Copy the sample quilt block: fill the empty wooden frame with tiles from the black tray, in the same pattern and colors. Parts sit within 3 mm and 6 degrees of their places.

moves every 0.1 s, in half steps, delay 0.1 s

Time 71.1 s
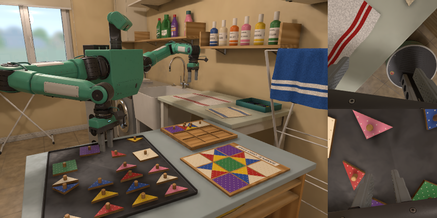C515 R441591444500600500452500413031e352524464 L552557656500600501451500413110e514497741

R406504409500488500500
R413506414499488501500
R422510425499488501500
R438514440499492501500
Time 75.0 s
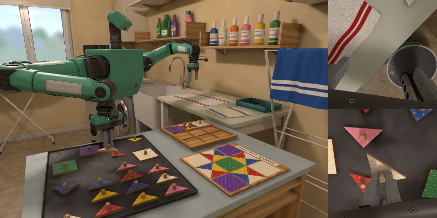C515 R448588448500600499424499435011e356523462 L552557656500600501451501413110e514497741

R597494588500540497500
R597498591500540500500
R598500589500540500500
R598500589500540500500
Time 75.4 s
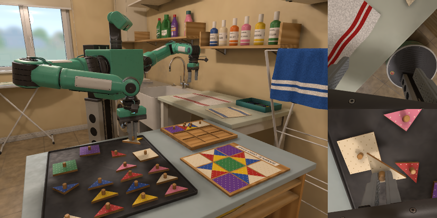C515 R468588467500600500409500459011e377519455 L552557656500600501451501413110e514497741

R597500588499542499500e629484495
R597502588499542499500e627484502
R597504588500540497500e631490512
R597506591501540499500e631494520
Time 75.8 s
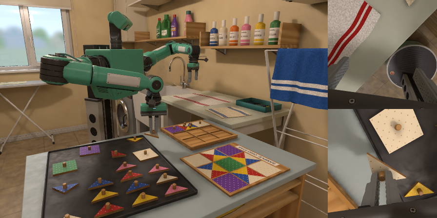C515 R489588486500600499401499487011e404516454 L552557656500600501451501413110e514497741

R594506588500540500500
R586508579499536499500
R573510567500530497500
R554514549500522497500
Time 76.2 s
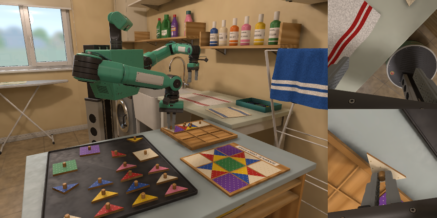C515 R509590504499600500401499515011e430515459 L552557656500600501451500413110e514497741

R535518533501516499500
R517516517
R504514504
hold
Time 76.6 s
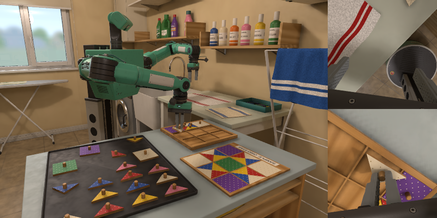C515 R518594512500600500404500527011e441517464 L552557656500600501451500413110e514498741

R496502498
hold
hold
hold
hold
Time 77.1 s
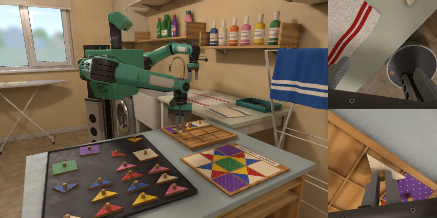C515 R518595512500600500404500527011e441518464 L552557656500600501451500413110e514498741

R495498497
hold
hold
hold
R500514500500504500500
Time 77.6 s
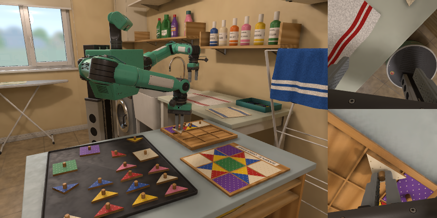C515 R518595511500600500404500527011e440518464 L552557656500600501451500413110e514498741

R503528500500506500500
R500530500
R499522499
R496514498499500499500
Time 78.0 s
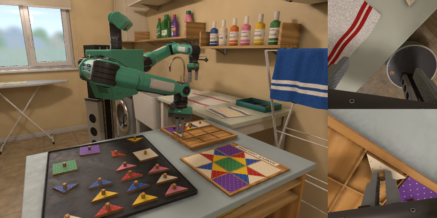C515 R518600511500600500404500529011e441520464 L552557656500600501451500413110e514498741

R493506498
R494504500
hold
hold
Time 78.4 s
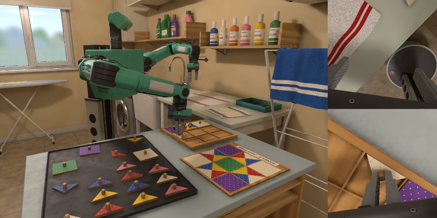C515 R518602511500600500404501529011e441522464 L552557656500600501451500413110e514498741

R499500499500500500510
hold
hold
hold
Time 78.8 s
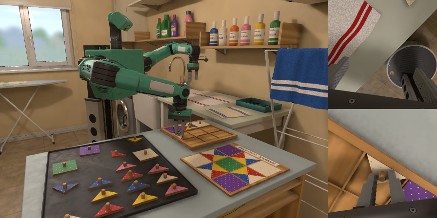C515 R518602511500600500404500529021e441522464 L552557656500600501451500413110e514498741

R497496500
R497480500e501484501
R496464498500500500510
R490456485500496500500
R479462468500492500500
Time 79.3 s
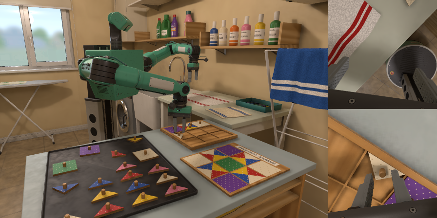C515 R518597511500600500404500529031e441519464 L552557656500600501451500413110e514498741

R465468443500486500500
R452474422501480501500
R441482403501474501500
R433488391500472500500e407498473
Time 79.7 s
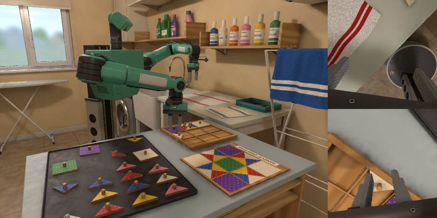C515 R510591498500600500402500518031e430516459 L552557656500600501451500413110e514498741

R430492385500470500500e402498477
R432494384500470500500e405504483
R430498383500470500500e410508489
R430498383500470500500e417506494
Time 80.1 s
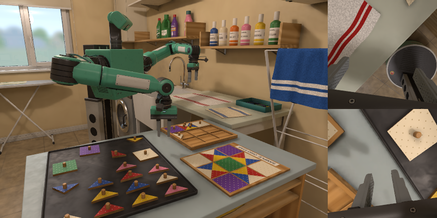C515 R496590474500600500400500496031e409517454 L552557656499600501451500413110e514497741

R430500385500470500500
R429502384500470500500
R430504383499470501500
R433508386499470501500
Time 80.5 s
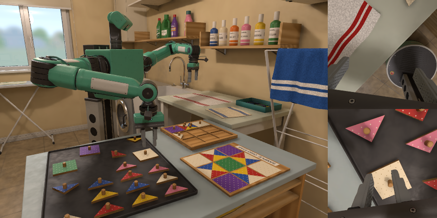C515 R482590449500600501403500474031e392518454 L552557656500600501451500413110e514497741

R439512399500472500500
R447516413499476499500e476504503
R461518435499482499500
R474520456497488500500
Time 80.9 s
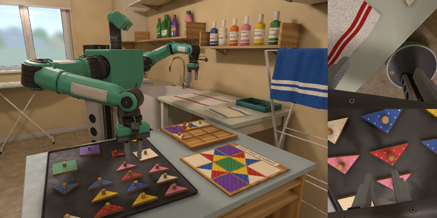C515 R471594428500600500410501457031e383520454 L552557656500600501451500413110e514497741

R484522479499494501500
R495516494
R499508501
hold
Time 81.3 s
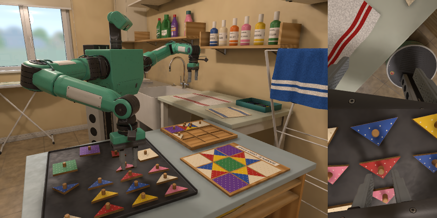C515 R468598424500600500412500453031e382521454 L552557656500600501451500413110e514497741

hold
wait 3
R500498503
hold
R500498503
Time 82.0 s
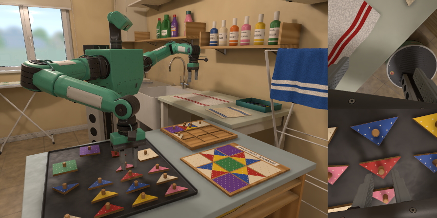C515 R468598424500600500412500453031e382522454 L552557656500600501451500413110e514497741

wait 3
R500512500
R501526501
R500528503
R499520501500500500469
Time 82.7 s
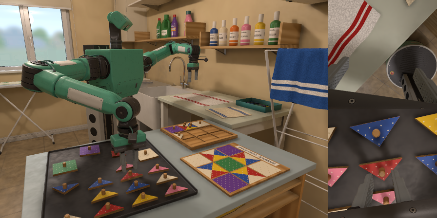C515 R469601424500600500412500453031e383522454 L552557656500600501451500413110e514497741

hold
R499502501
hold
R499494501
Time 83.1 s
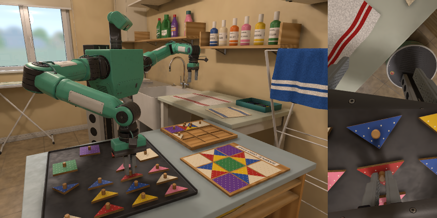C515 R469604424500600500412500453011e384523454 L552557656500600501451500413110e514497741

R499472501
R501448504
R509440516
R521448532
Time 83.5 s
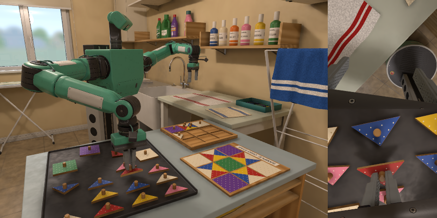C515 R469597425500600500412500453011e383522454 L552557656500600501451500413110e514497741

R536460556e520484498
R551468575e530482498
R564478596500498500500e547488496
R573486609e558490496
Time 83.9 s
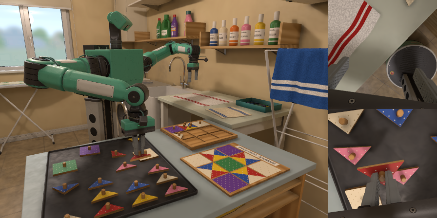C515 R477589437500600500412500453011e386519454 L552557656500600501451500413110e514497741

R577490614e575488497
R577492614e581488501
R575494615501498499500
R575500615
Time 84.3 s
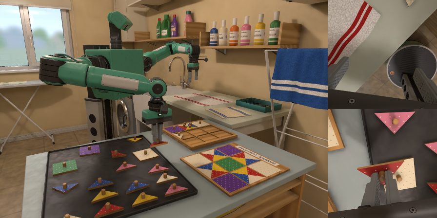C515 R493588461500600500412499453011e400516454 L552557656500600501451500413110e514497741

R577500614
R577502614e606496520
R575504615500498500500e606496526
R573508612e611498535
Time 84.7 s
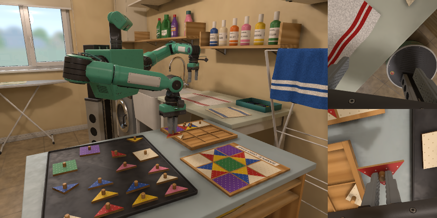C515 R510588485500600500412500452011e420516456 L552557656500600501451500413110e514497741

R566512602e600502537
R557514586
R542516562500500497500
R527520543
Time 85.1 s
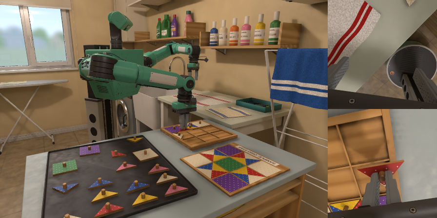C515 R523591505499600500413499451011e440516464 L552557656500600501451500413110e514497741

R511518522
R501514507
R499506499
hold
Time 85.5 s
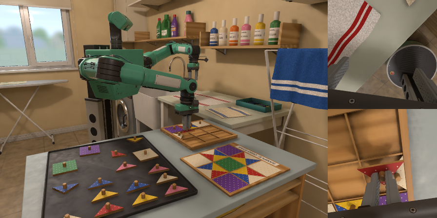C515 R526595509500600500413500451011e446518466 L552557656500600501451500413110e514497741

hold
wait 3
R495498497
hold
hold
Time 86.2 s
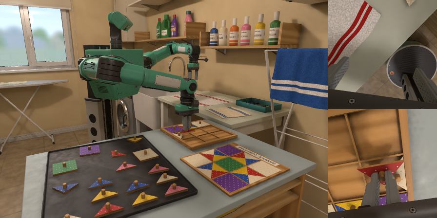C515 R526595509500600500413500451011e446518466 L552557656500600501451500413110e514498741

hold
R499514501
R499528501
R497528500
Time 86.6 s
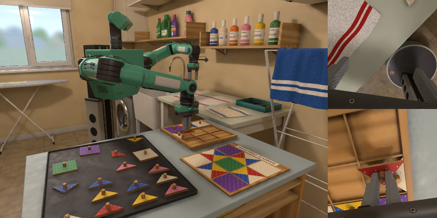C515 R526597509500600500413500451011e446519466 L552557656500600501451500413110e514498741

R496516498
R496506498
R494502500
R496502498
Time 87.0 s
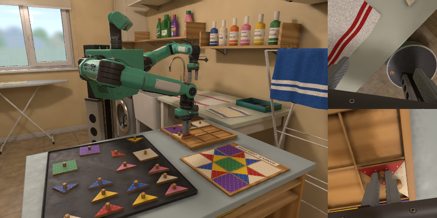C515 R526600509500600500413500451011e446521467 L552557656500600501451500413110e514498741

R499504499
R499506499
R499506499
hold
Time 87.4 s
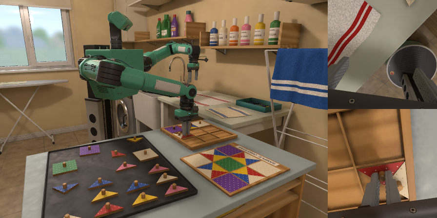C515 R526602509500600500413500451011e446521467 L552557656500600501451500413110e514498741

hold
hold
R497500500500500500510
hold
hold
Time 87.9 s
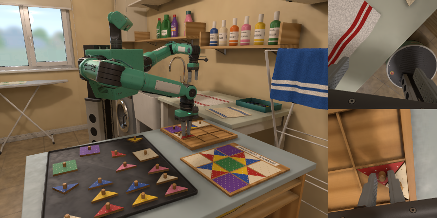C515 R526602509500600500413500451021e446522467 L552557656500600501451500413110e514497741

hold
R497488500
R499470499
R491458492500500500510
R477460480500502500500
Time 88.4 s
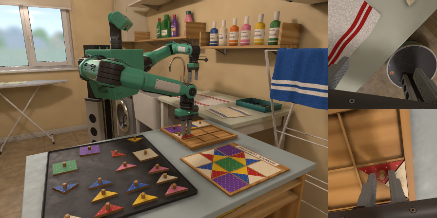C515 R526599509500600500413500451021e446521466 L552557656500600501451500413110e514498741

R458468462
R440474444500504500500e434482471
R422480427500504500500
R407486414500504500500
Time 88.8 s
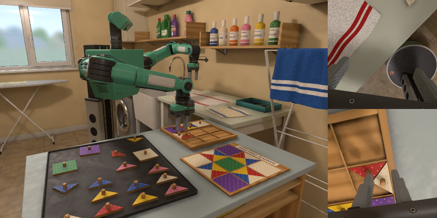C515 R518593502500600500412500453031e436517462 L552557656499600501451500413110e514498741

R398490406500506500500
R394492404501506501500
R395494403501506501500e378502483
R398494403500506500500e380502492
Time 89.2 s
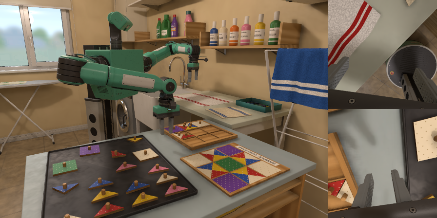C515 R499590483500600500410500456031e411517455 L552557656500600501451500413110e514498741

R398496403500506500500e384504499
R397498405
R397498405499504501500
R397500405499506501500
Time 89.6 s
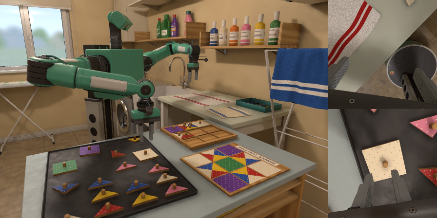C515 R477590462501600500409501459031e385518454 L552557656500600501451500413110e514497741

R398500403500508500500
R397500405500506500500
R397502405499506501500
R398504406499506501500
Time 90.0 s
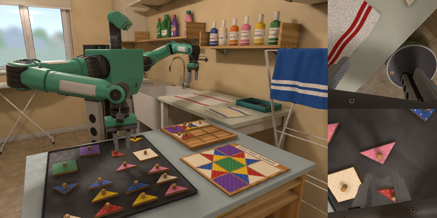C515 R456590441501600500407501463031e365522458 L552557656500600501451500413110e514497741

R399504405500506500500
R399506405500506500500
R405508411
R415510423499504501500
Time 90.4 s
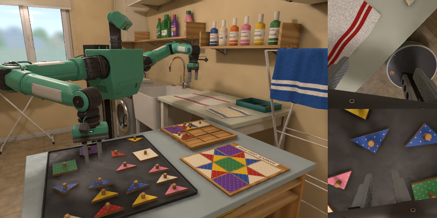C515 R435591421501600501405501468031e353524463 L552557656500600501451500413110e514497741

R431514438499504501500
R450520456
R470522473
R488518489
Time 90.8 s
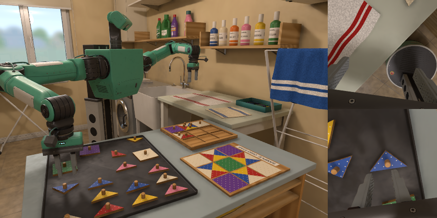C515 R420595407500600501405500470031e349524465 L552557656500600501451500413110e514497741

R497512500
hold
hold
hold
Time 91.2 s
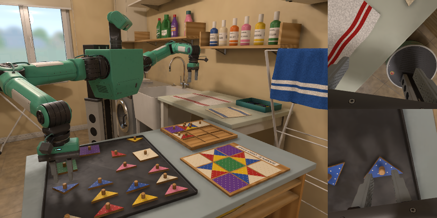C515 R419598406500600500405500470031e349524465 L552557656500600501451500413110e514497741

hold
hold
R501498504
hold
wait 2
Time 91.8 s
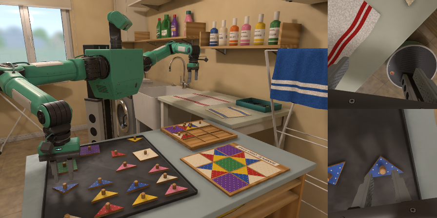C515 R419598406500600500405500470031e349524465 L552557656500600501451500413110e514497741

R499512501
R499526501
R499528501
R499520501500502500469
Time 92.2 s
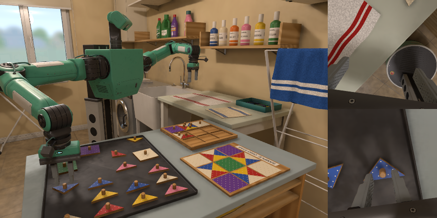C515 R419602406500600500405500470031e350524465 L552557656500600501451500413110e514497741

R499510501
hold
hold
R500494503
R500472503
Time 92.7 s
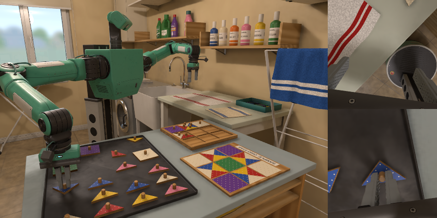C515 R419604406500600500404500471011e351525464 L552557656500600501451500413110e514497741

R501448504
R510440515
R522446528500498500500
R543460548500496500500
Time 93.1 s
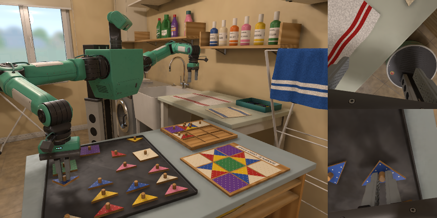C515 R420596407500600500404500471011e349524465 L551557656500600501451501413110e514497741

R557472564500496500500
R573482582500496500500
R581486594500494500500
R585490599500494500500
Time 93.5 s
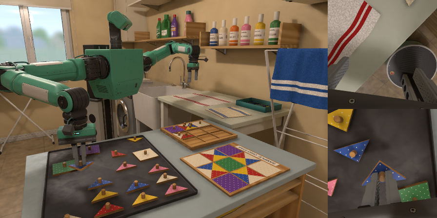C515 R431590419500600500405500468011e350524465 L552557656500600501451501413110e514497741

R586492600501494499500
R586494600501494499500
R586496600e565490474 Le501500499
R586496600500494500500
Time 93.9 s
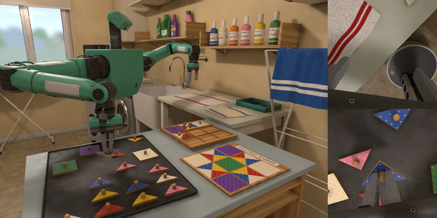C515 R449588440500600499407500464011e359524461 L552557656500600501451500413110e514497741

R586494597501494499500
R585498599503494500500
R585498599501494499500
R586498600500494500500
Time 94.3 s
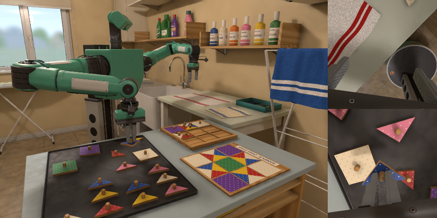C515 R467588460500600500408500460011e375522456 L552557656500600501451500413110e514497741

R585500599500496500500e614492490
R586500597500496500500e619490496
R586500597500494497500e617494503
R585504599500494497500e618500510
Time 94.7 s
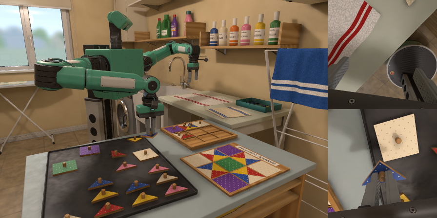C515 R486588481499600500410499457011e398520453 L552557656500600501451500413110e514497741

R584504597500494500500e624500519
R585504599500494500500e626500527
R585506596500494500500
R576508585500496497500
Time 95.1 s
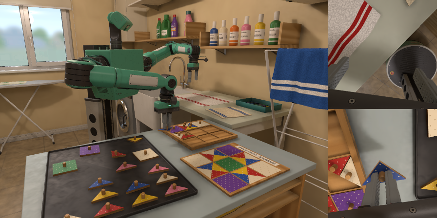C515 R504589502499600500412499453011e423520457 L552557656500600501451500413110e514498741

R562512573500496497500
R545514554
R530516537501498499500
R515516516
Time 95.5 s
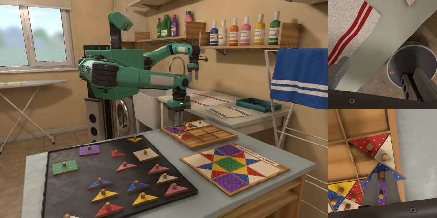C515 R518592518500600499413500451011e442522465 L552557656500600501451500413110e514498741

R504512504
R497508500
hold
hold
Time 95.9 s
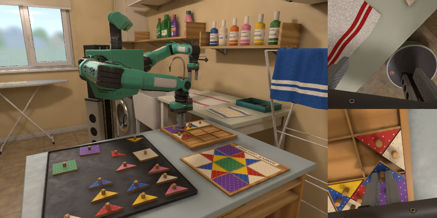C515 R520595520500600500413500450011e445524466 L552557656500600501451500413110e514498741

hold
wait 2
R495498497
hold
hold
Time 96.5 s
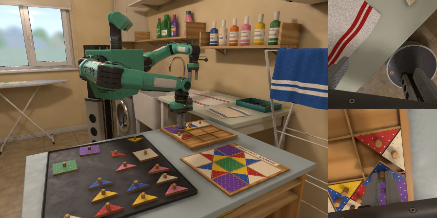C515 R520595520500600500413500450011e445524466 L552557656500600501451500413110e514498741

hold
R499514499
R499528499
R497530500
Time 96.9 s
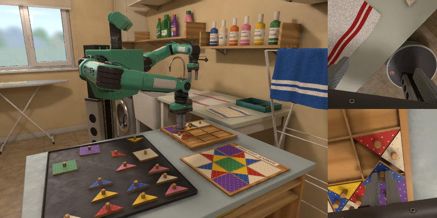C515 R520597520500600500413500450011e445525466 L552557656500600501451500413110e514498741

R497518500
R496508498
R495502497
R496502498
